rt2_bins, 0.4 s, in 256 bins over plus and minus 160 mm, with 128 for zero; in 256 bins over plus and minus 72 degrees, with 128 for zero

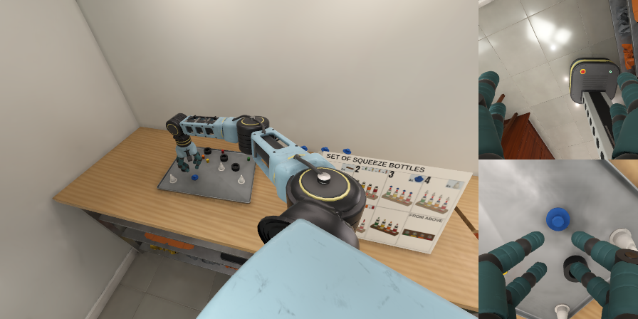R 585 -356 80, 0 0 -100, 48 88 0, 26, tips 19 -21 131, 19 21 131, -19 21 131, -19 -20 131. L 454 342 265, 0 0 -100, 0 -100 0, 112, tips 19 66 131, 19 -66 131, -19 -66 131, -19 66 131. Base. Head -54 44. Camera 102 -67 624, 41 -58 -70, -81 -58 0

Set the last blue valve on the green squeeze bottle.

0 127 128 98 128 128 128 195 128 128 128 128 128 128 128 128 128 128 128 128 128 128 128 128 128 128 0 128 128 128 128 128 128 128 128 128 128 128 128 128 128 128 128 128
